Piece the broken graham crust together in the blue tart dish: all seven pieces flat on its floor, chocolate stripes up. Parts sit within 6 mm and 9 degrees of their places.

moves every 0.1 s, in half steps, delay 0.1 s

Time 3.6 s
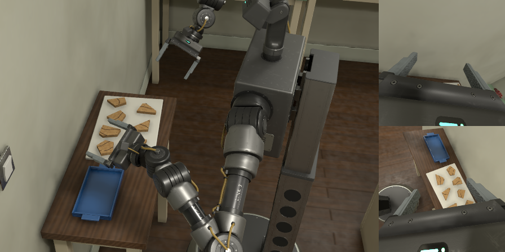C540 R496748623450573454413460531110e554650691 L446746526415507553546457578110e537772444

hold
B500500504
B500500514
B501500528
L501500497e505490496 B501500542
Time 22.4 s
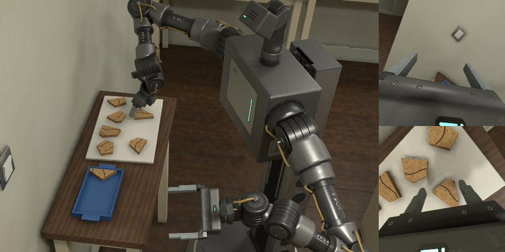C540 R461821653466592520551500586077e466722685 L501746455400507496494457590110e622772439

R500512500
R500508500
hold
hold
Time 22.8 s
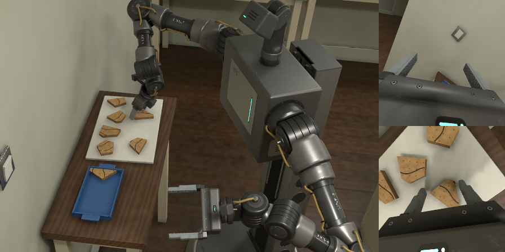C540 R461824653466592520551500586077e466725685 L501746455400507496494458590110e622772439

hold
R500498500500500500483
hold
hold
hold
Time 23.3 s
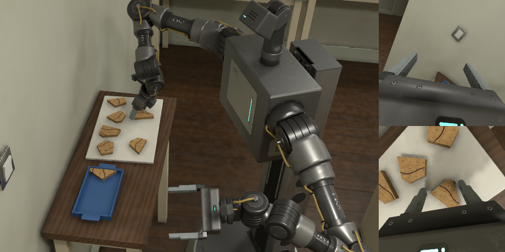C540 R461824653466592520551500586068e466725685 L501746455400507496494457590110e622772439

hold
hold
R500500500500500500497
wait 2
R500496500
R501490497
R498476487499496498500
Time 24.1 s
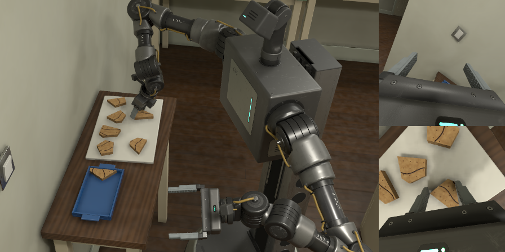C540 R461823653466592520551500586062e466724685 L501746455400507496494457590110e622772439

R497466470498490496500
R489462436499476494500
R484468403499464494500e473466431
R478480373499454494500
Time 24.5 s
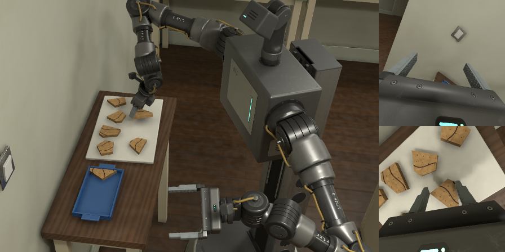C540 R460817644467593516541499591062e465720682 L501746455400507496494458590110e622772439

R478492357498448492500
R477498351498444492500
R478500353497444495500e479502415
R477500351495444498500e483504415
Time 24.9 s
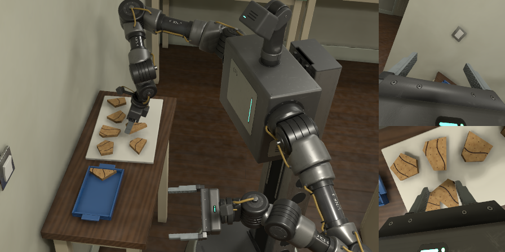C540 R455815617468595504506498600062e458717664 L501746455400507496493457590110e622772439

R477500351496444500500e488506419
R475502352495444503500e491514422
R475506352495444504500e494520423
R475510352495444507500e497520421
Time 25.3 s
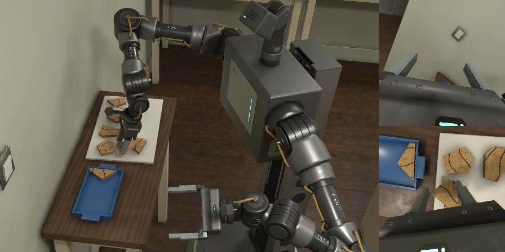C540 R451816587470595489468501595062e456718646 L501746455400507496494457590110e622772439

R477512356495446507500
R478512373495452507500
R482512398495462509500
R488508435496476506500
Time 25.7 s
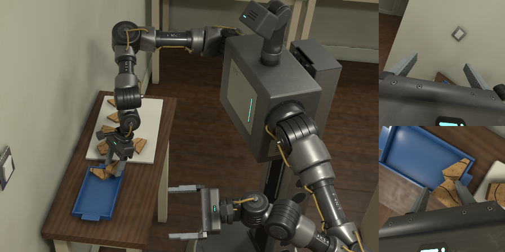C540 R447818560472593477437501578062e456723630 L501746455400507496493457590110e622772439

R492506466497486504500
hold
R497500499
hold
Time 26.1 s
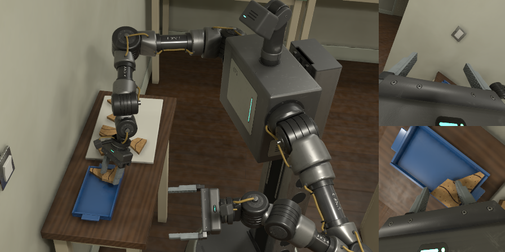C540 R445819553472592473430500572062e456725625 L501746455400507496494457590110e622772439

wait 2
R501502502
R501506502
R501510502
R500512500
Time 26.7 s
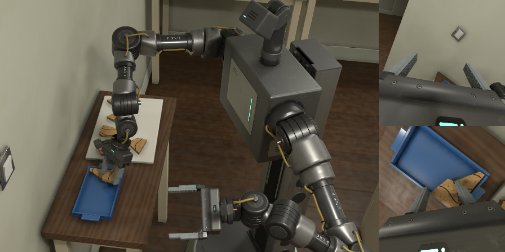C540 R445820553472592473431500572062e456725625 L501746455400507496494457590110e622772439

R500512500
R500512500
R500512500
R500510500
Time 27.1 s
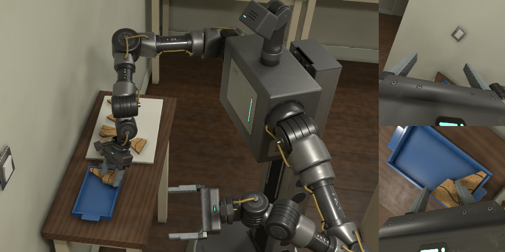C540 R445822553472592473431500572062e456727625 L501746455400507496494457590110e622772439

R500508500
R501504502501500502509
hold
R500500500500500500500
